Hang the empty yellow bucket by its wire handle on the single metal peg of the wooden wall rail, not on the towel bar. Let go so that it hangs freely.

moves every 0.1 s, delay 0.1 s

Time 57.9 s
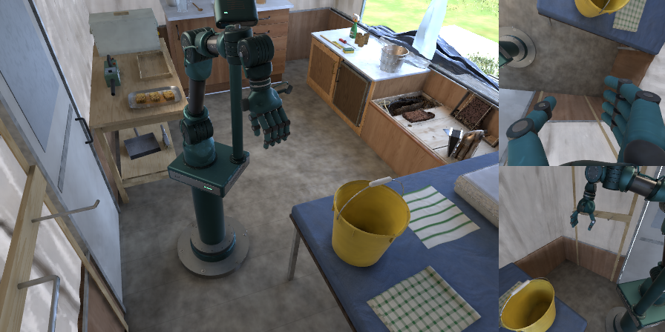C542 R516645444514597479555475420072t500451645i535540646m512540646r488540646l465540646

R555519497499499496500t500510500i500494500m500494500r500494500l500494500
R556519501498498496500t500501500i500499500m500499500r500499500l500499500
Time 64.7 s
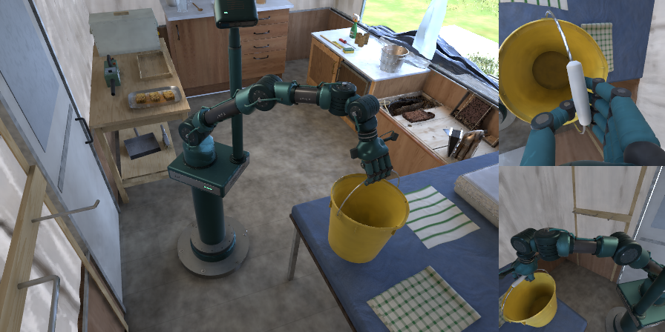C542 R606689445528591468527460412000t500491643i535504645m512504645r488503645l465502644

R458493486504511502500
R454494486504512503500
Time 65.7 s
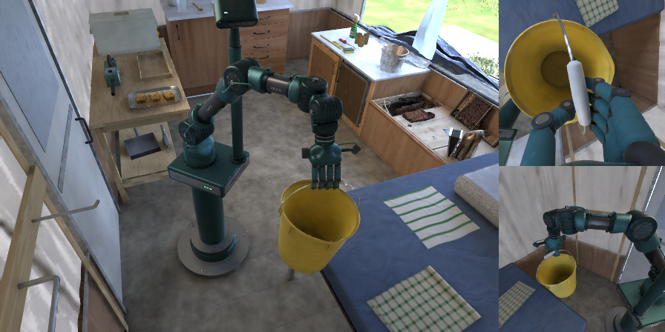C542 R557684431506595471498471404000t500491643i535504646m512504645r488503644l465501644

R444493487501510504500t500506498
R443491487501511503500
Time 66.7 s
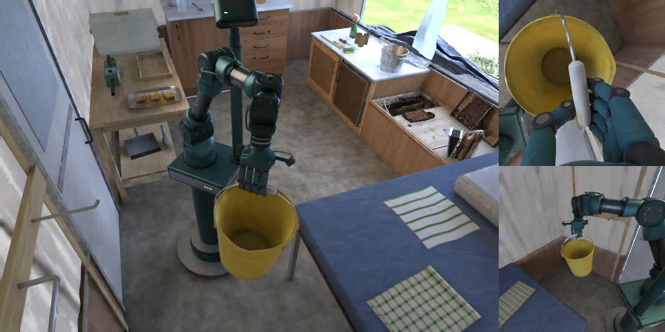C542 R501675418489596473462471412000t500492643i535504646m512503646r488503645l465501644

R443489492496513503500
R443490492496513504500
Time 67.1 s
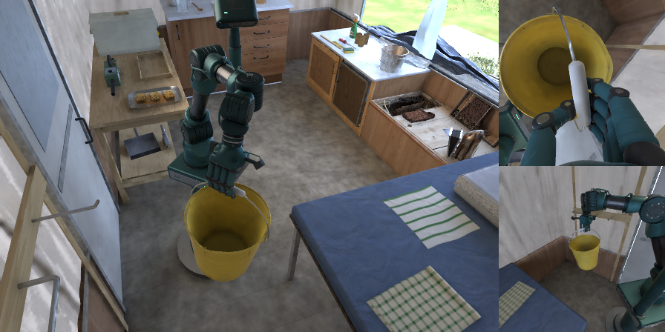C542 R479671415481594471449465422000t500492643i535503646m512503646r488503645l465500644

R443492496496513504500
R443492497495513505500
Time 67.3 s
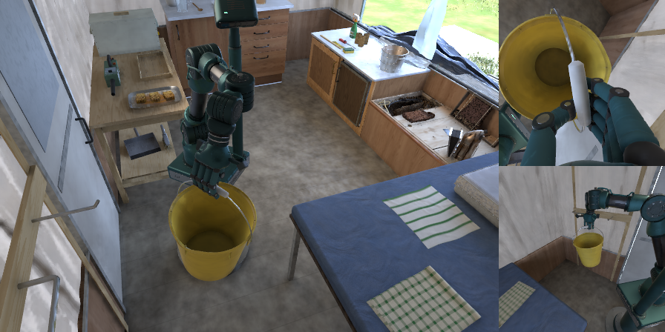C542 R467669414477592470443462427000t500492643i535503646m512503646r488503645l465500644

R443492499495513506500
R443492500495514506500
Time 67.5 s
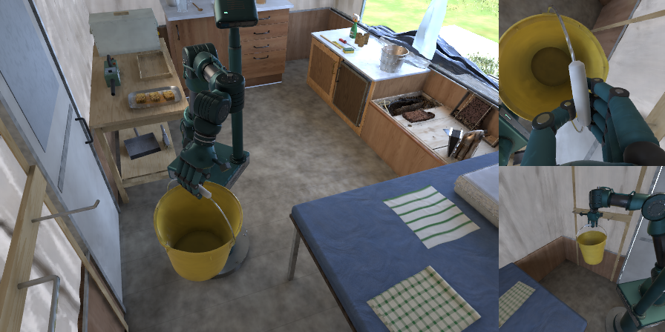C542 R456668413472591469438458434000t500492643i535503646m512503646r488503645l465499644

R444492502495514507500r500497499
R445491503494514507500
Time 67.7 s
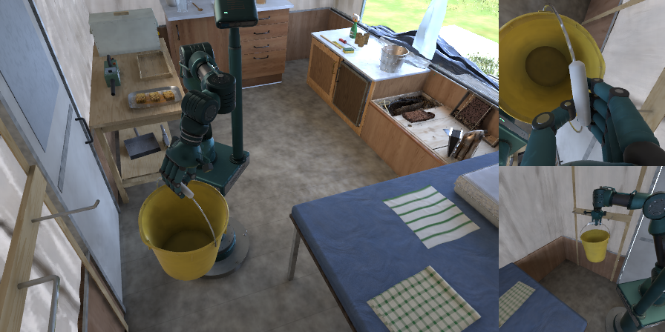C542 R444666413465589469433454441000t500492643i535502646m512503646r488503645l465499644

R449491504495513508500
R455492505495512508500
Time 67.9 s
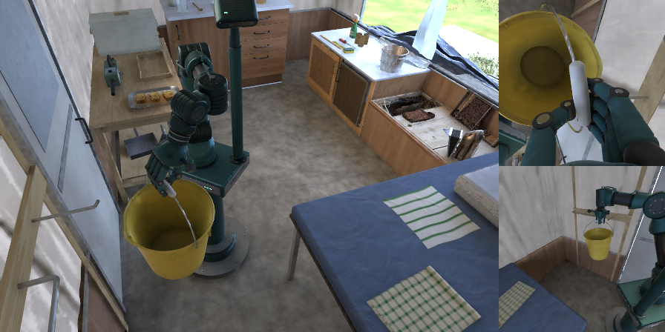C542 R433664413458586470430449450000t500492643i535502646m512503646r488503646l465499644

R462494505496511507500
R468494506497510506500
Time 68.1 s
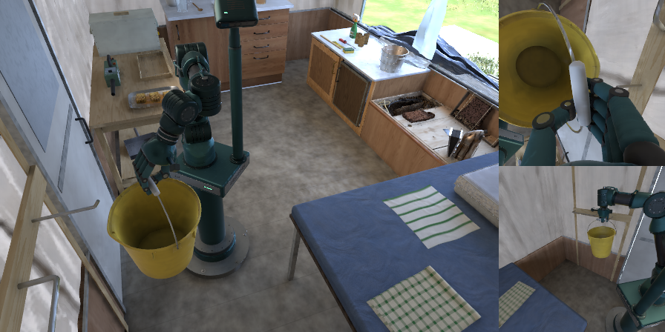C542 R424663414452583471429444457000t500492643i535502646m512503646r488503646l465499644

R475495504498508505500
R481496504498506505500
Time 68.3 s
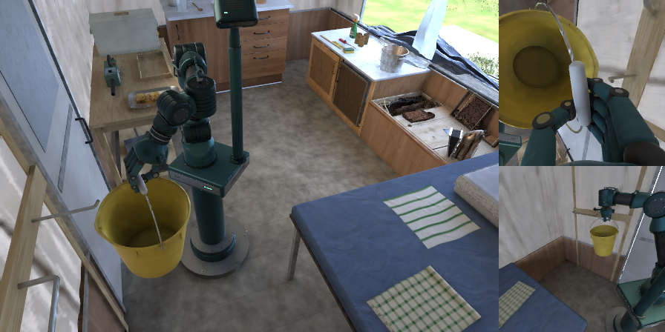C542 R417662415447580472429440464000t500492643i535502645m512503646r488503646l465499644

R487497503499504503500
R493498502499503502500
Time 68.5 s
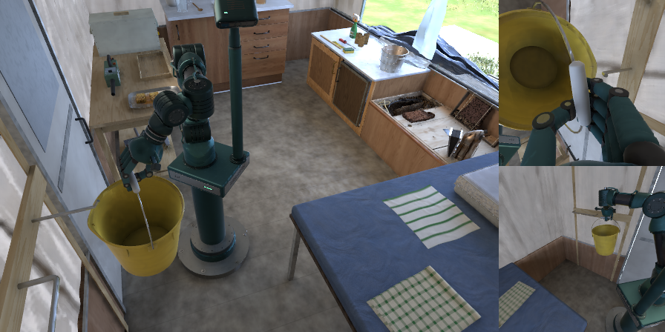C542 R413661416443578474429437468000t500492643i535502645m512503646r488503646l465498644

R497499501i500499500
hold
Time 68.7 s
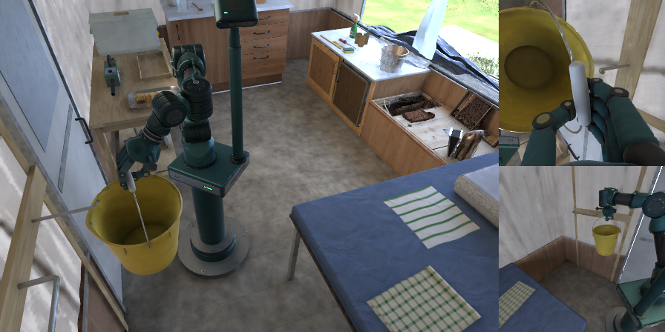C542 R411661417442577474429436470000t500492643i535502645m512503646r488503646l465498644

R500499500
hold
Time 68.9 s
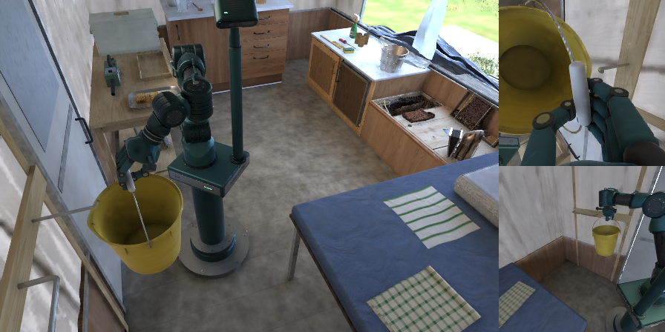C542 R411661417441577474429436470000t500492643i535502646m512503646r488503646l465498644

hold
R497499499
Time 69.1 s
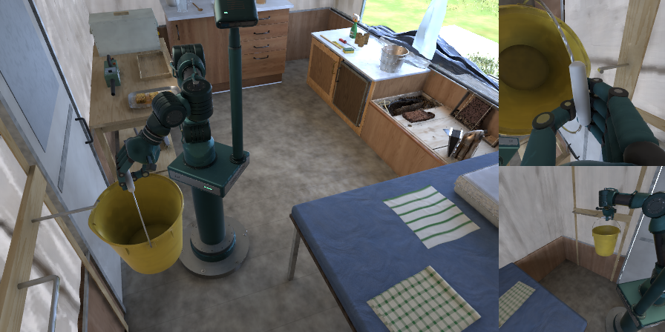C542 R411661417441577474429436470000t500492643i535502646m512503646r488503646l465498644

R493500497
R486500494
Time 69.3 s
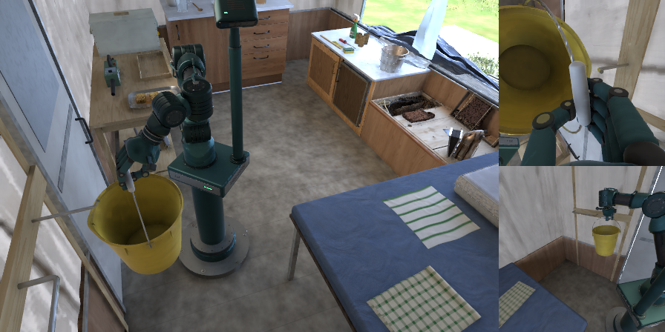C542 R410661417441577474429436470000t500492643i535502646m512503646r488503646l465498644

R480501491
R471501487
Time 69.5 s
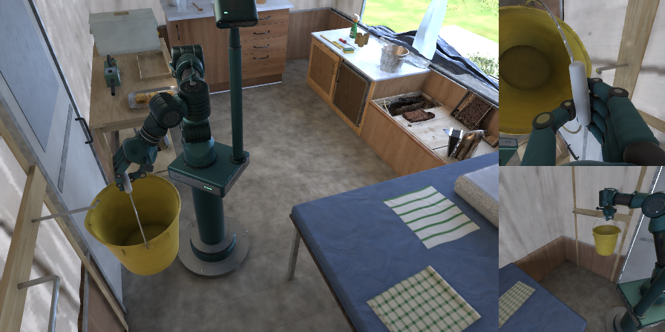C542 R408661416441577474429436470000t500492643i535502646m512503646r488503646l465498644

R465501485t500507498
R460500484
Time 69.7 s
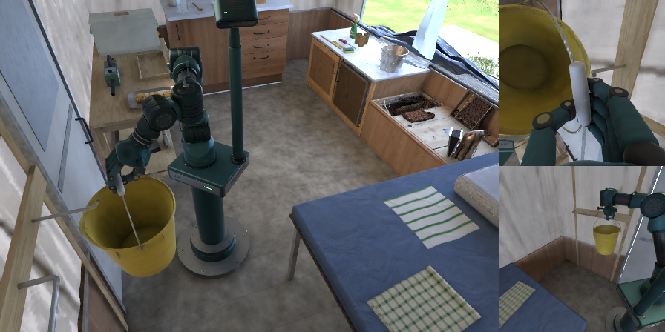C542 R403661413441577475429436470000t500492643i535502646m512503646r488503646l465498643

R459500485500499501500m500496499
R461501486t500507497i500498499r500496499
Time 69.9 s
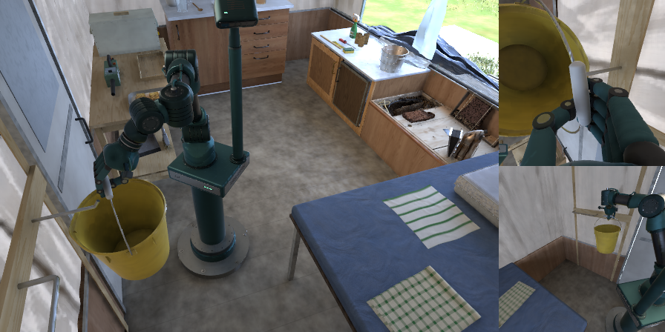C542 R395662410441577475429436470000t500492643i535502646m512503646r488503646l465498643

R464503488
R473510490500500500500t500508497l500498500
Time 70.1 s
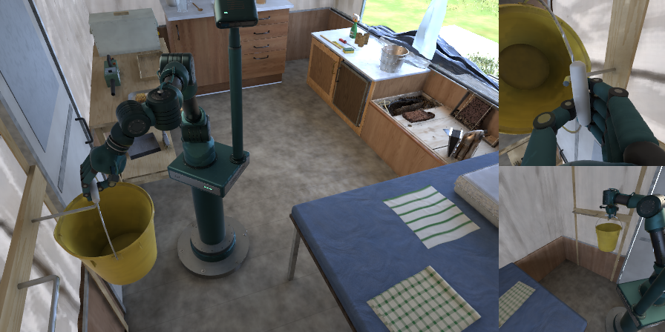C542 R387662407441576475430436469000t500492643i535502646m512503646r488503646l465498643

R482516494
R491519497m500495498r500496498
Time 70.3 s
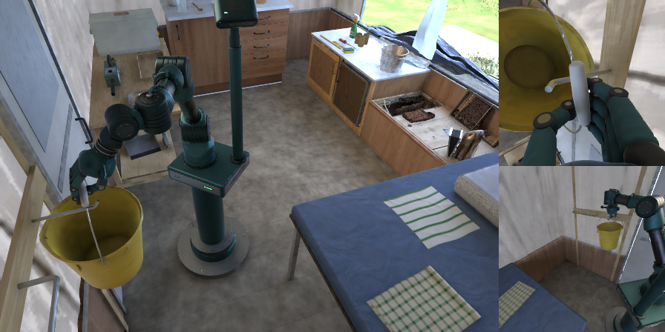C542 R381664405441577475430436469000t500492643i535502646m512503646r488502646l465498644

R496516500i500498499l500498499
R500511501t500509496i500497499r500495498
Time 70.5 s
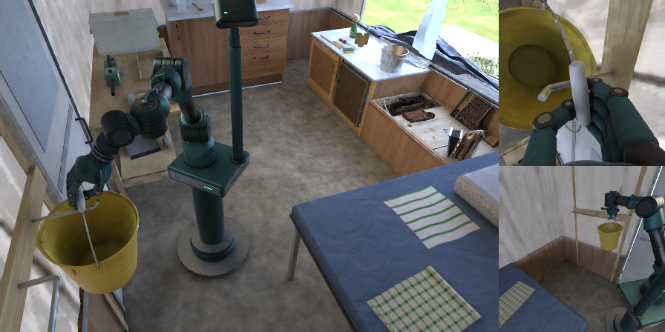C542 R378668404441577475430436469000t500492644i535502646m512503646r488502646l465498644

R500507500
R500505500
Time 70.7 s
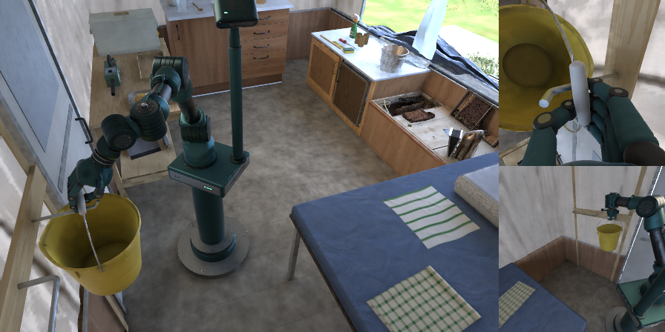C542 R378670404441576475430435469000t500492644i535502646m512502646r488502646l465498644

R500503501
R500503501
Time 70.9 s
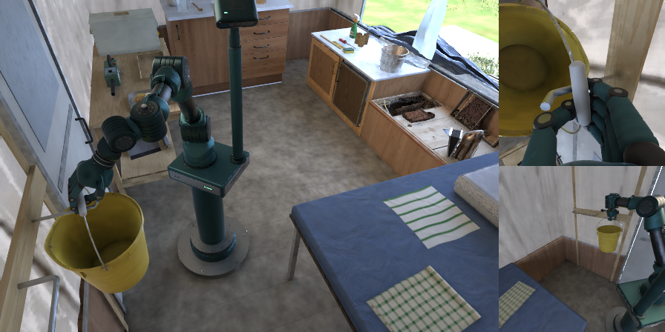C542 R378671404441576474430435470000t500493644i535501646m512502646r488502646l465497644

hold
hold
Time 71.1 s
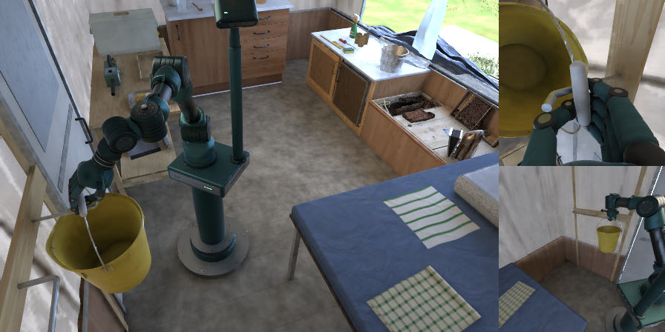C542 R378672404441576474430435470000t500493644i535502646m512502646r488502646l465497644

hold
R499502502t500507497i500498499m500496499r500497499
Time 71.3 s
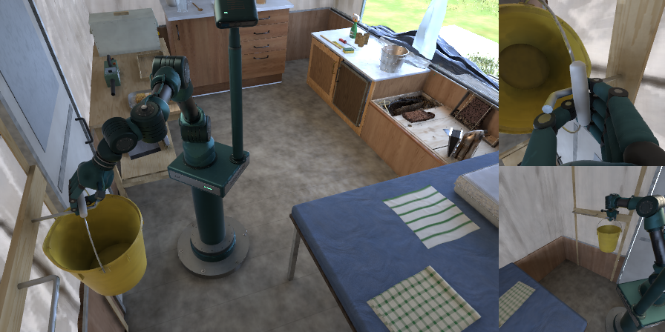C542 R378672404441576474430435470000t500493644i535502646m512502646r488502646l465497644

Rt500502499i500499500m500499500r500499500l500499500
Rt500499500i500501500m500501500r500501500l500501500
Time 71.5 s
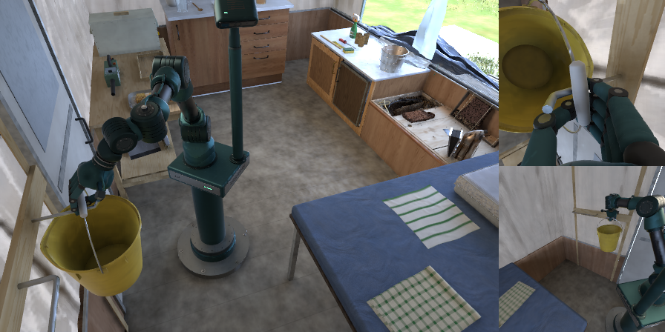C542 R378672404441576474430435470000t500493644i535502646m512502646r488502646l465497644

hold
Rt500499500i500501500r500501500l500502500
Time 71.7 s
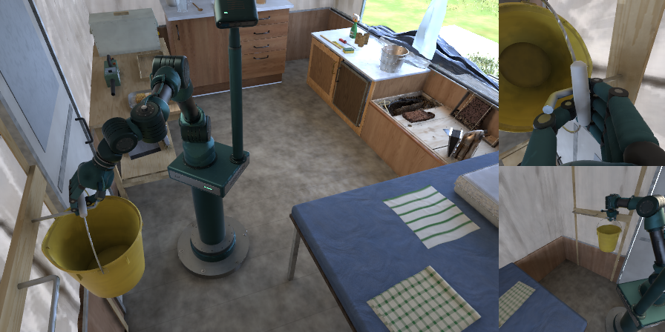C542 R378672404441576474430435470000t500492644i535502646m512503647r488503647l465497644

Rt500499500i500501500m500501500r500501500l500502500
Rt500497500i500504500m500504500r500503500l500504500
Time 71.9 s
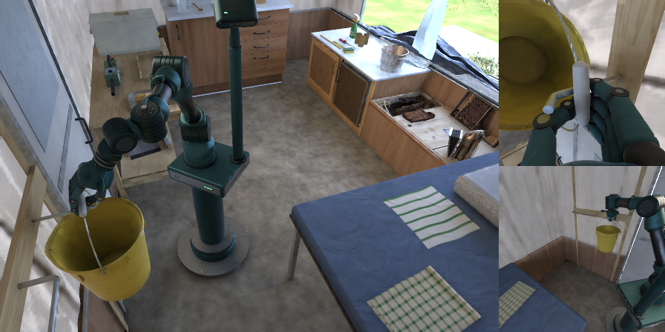C542 R378672404441576474430435469000t500491644i535503646m512503647r488503647l465498644

Rt500493499i500509500m500508499r500509499l500510501
R499501501t500488500i500515501m500514500r500512500l500514502
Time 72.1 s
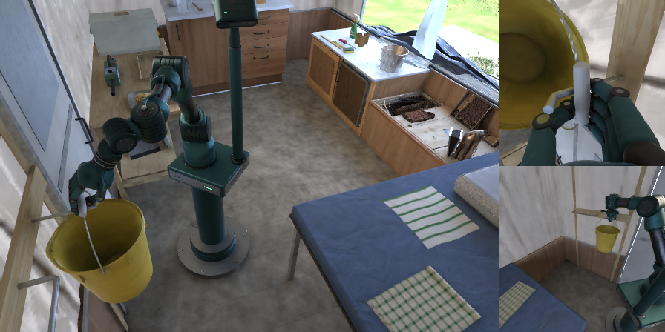C542 R378673404441576474430435469000t500490644i535503645m512504646r488504647l465499644

R500500501t500486500i500515501m500515500r500513500l500517503
R502498502t500486500i500520500m500514501r500514501l500515502
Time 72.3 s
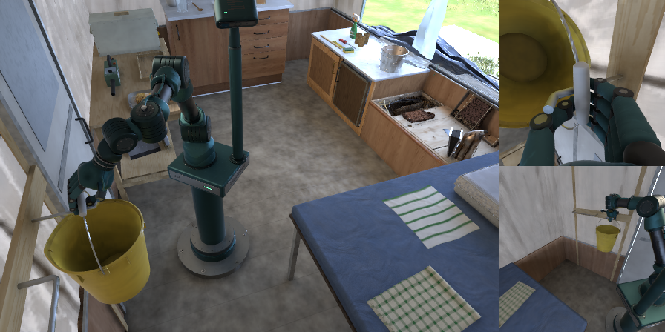C542 R378673404441576474430435469005t500486644i535509645m512510646r488510646l465506644

R504495502t500487500i500519499m500512500r500513500l500516501
R508489504t500487500i500513500m500512500r500513500l500515500
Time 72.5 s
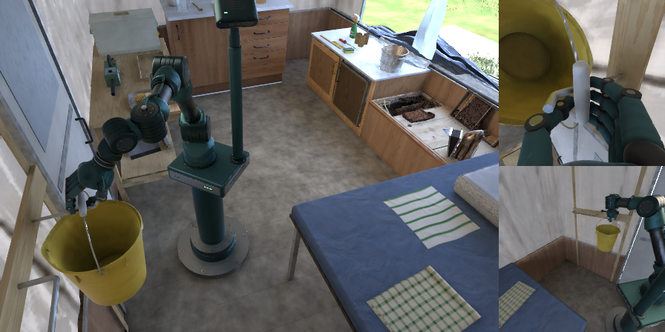C542 R379672404441576474430436469021t500479644i535519646m512519646r488517646l465515646

R513484506t500487500i500510501m500512500r500513500l500514500
R521478509500498500500t500486500i500508501m500512500r500513500l500513500
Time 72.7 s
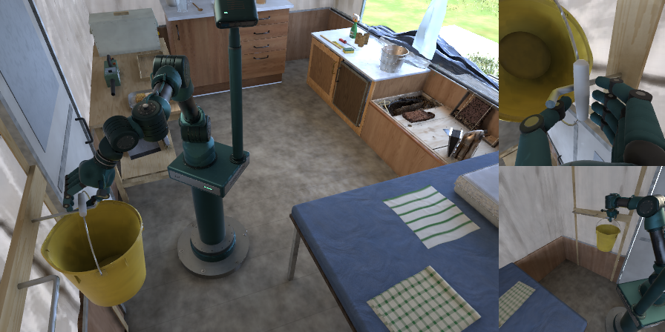C542 R380671405441576475430436469034t500473644i535530645m512525646r488525646l465524646

R528476512500496500500t500486500i500509501m500512500r500512500l500513500
R534477516500494500500t500486500i500511500m500512500r500512500l500513500
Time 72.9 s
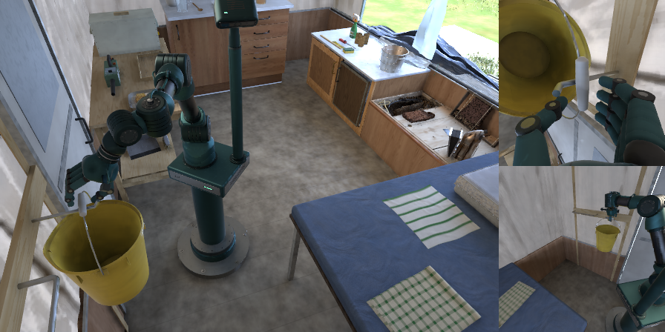C542 R384667406441576474430436469048t500466644i535534646m512532646r488532647l465532646

R540481518501492500500m500510500r500509500l500510500
R543484519501491500500m500506500r500506500
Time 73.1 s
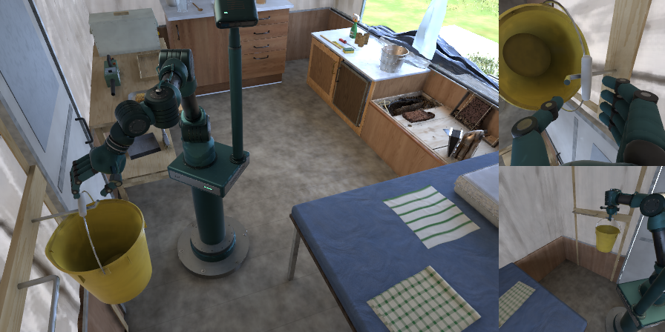C542 R390662409442576471432435466061t500459645i535539647m512539647r488539647l465539646

R542488519500492500500t500497500
R536491516500494500500
